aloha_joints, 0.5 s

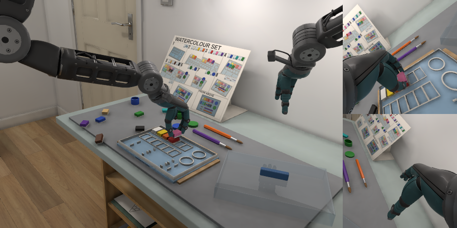R joints 3 84 -66 130 -14 -42 91, 286 -310 179, -1 0 -100, 99 14 -1, 96, tips 15 -12 123, 21 106 124, 4 106 125, -13 107 122. L joints -27 14 -44 104 -26 -41 28, 218 -4 61, 0 1 -100, -88 48 0, 27, tips 15 -25 124, 24 -67 126, 6 -67 125, -10 -43 56. Torso joints 556. Base. Camera -618 -257 507, 87 28 -41, 32 -95 3
[-0.474, 0.247, -0.766, 1.818, -0.461, -0.720, 0.483, 0.28, 0.015, -0.025, 0.124, 0.024, -0.067, 0.126, 0.006, -0.067, 0.125, -0.010, -0.043, 0.056, 0.052, 1.465, -1.149, 2.273, -0.240, -0.726, 1.584, 1.00, 0.015, -0.012, 0.123, 0.021, 0.106, 0.124, 0.004, 0.106, 0.125, -0.013, 0.107, 0.122, 0.556, 0.000, 0.000, 0.000]

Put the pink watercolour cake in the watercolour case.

[-0.476, 0.203, -0.791, 1.760, -0.540, -0.705, 0.540, 0.13, 0.016, -0.040, 0.121, 0.023, -0.060, 0.124, 0.006, -0.061, 0.123, -0.010, -0.043, 0.056, 0.052, 1.466, -1.149, 2.274, -0.241, -0.725, 1.585, 1.00, 0.015, -0.012, 0.123, 0.021, 0.106, 0.124, 0.004, 0.106, 0.125, -0.013, 0.107, 0.122, 0.556, 0.000, 0.000, 0.000]
